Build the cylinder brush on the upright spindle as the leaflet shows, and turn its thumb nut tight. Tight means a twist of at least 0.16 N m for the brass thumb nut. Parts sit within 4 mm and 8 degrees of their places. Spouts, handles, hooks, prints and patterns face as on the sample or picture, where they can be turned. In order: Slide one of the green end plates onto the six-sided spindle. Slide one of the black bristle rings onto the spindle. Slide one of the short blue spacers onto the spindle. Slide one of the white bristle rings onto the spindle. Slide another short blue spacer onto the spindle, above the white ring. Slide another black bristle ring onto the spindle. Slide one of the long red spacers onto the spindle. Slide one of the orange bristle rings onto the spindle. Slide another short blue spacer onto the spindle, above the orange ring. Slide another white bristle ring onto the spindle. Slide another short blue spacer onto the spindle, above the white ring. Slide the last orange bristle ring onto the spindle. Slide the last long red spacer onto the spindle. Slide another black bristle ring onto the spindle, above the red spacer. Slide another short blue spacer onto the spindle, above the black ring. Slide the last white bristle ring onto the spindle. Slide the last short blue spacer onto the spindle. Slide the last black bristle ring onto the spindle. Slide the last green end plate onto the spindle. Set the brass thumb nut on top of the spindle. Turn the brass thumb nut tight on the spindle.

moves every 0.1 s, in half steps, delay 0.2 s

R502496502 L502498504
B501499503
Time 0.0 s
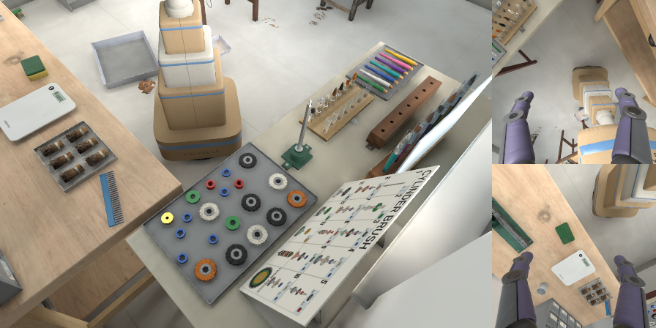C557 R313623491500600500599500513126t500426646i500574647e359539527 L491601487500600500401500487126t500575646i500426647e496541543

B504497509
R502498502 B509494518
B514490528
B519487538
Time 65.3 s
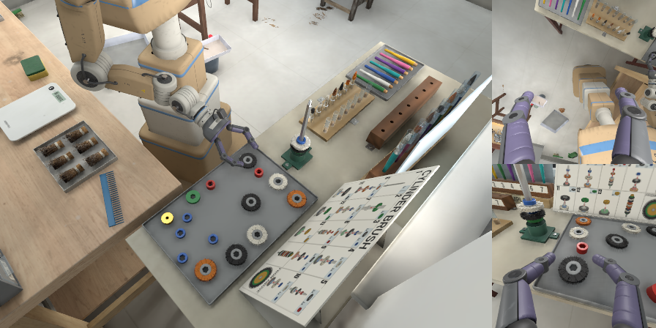C557 R498690386576541449444500417059t500462646i500537647e390649429 L545581510500600500463500407126t500575646i500426647e497520541

R498512502
R498528502
R498530502
R498524502
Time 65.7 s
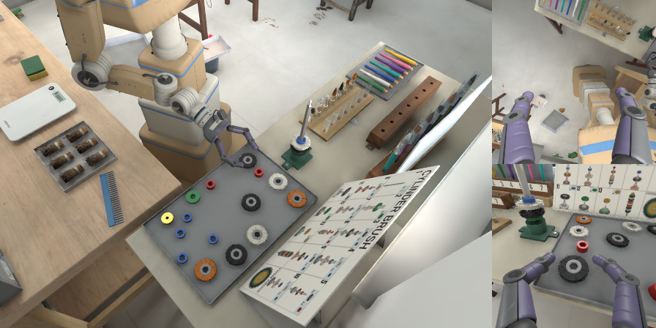C557 R498693386576541449444500417059t500462646i500537647e391650429 L545581510500600500463500407126t500575646i500426647e497520541

R498512502
hold
hold
R498498500t500505500i500495500
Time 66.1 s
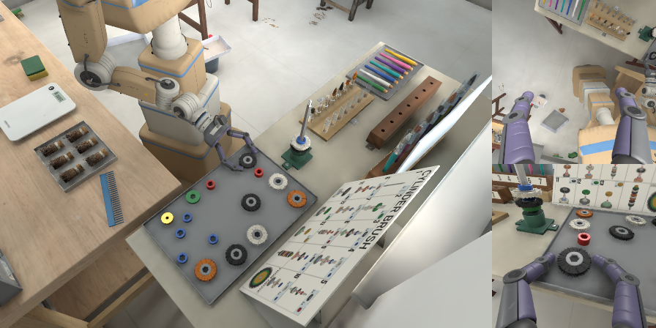C557 R498697386576541449444500417059t500462646i500537647e392650429 L545581510500600500463500407126t500575646i500426647e497520541

hold
Rt500505500i500495500
Rt500501500i500498500
Rt500504499i500492498
Rt500507499i500487498
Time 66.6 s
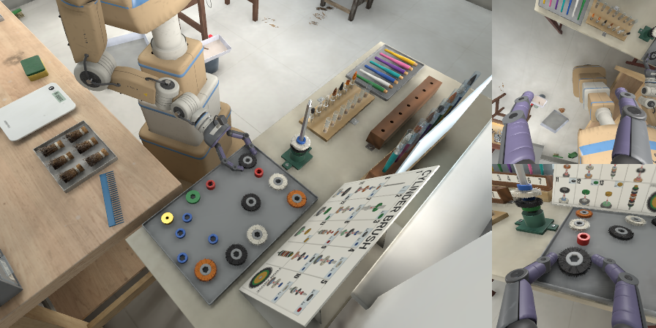C557 R497697386576541449444500417054t500466646i500536647e392650429 L545581510500600500463500407126t500575646i500426647e497520541

Rt500509498i500485497
Rt500509498
Rt500510498i500486497
hold
hold
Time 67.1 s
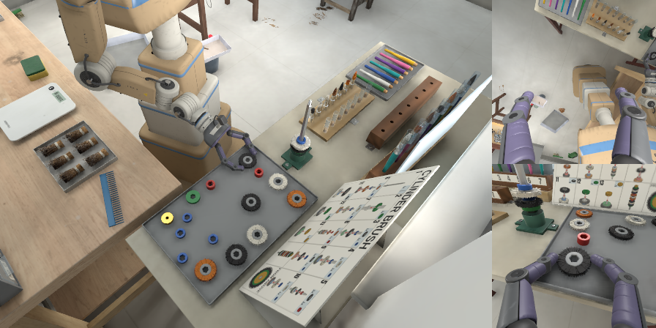C557 R497697386576541449444500417051t500467646i500534646e392650429 L545581510500600500463500407126t500575646i500426647e497520541

R498492502
R500482502
R500462500
R502444500
R512424501500496500500e495496482
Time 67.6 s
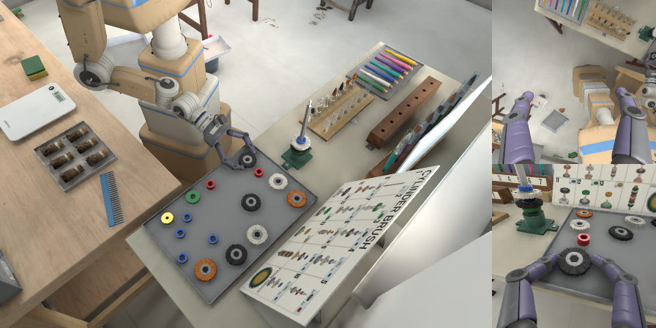C557 R498695386576541449444500417051t500467646i500534646e391650429 L545581510500600500463500407126t500575646i500426647e497520541

R526408499500490500500
R538398498500486500500
R540398498500484500500
R542396498498484498500
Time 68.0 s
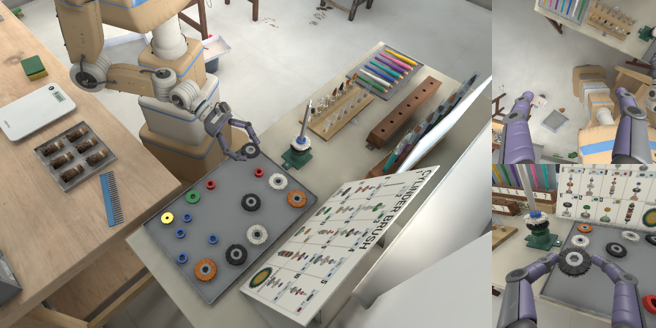C557 R501679386578541453448500414050t500467646i500534646e391649424 L545581510500600500463500407126t500575646i500426647e497520542

R542396498498484498500
R542398498500484500500
R544396500500484500500
R548396500500484498500e562480419
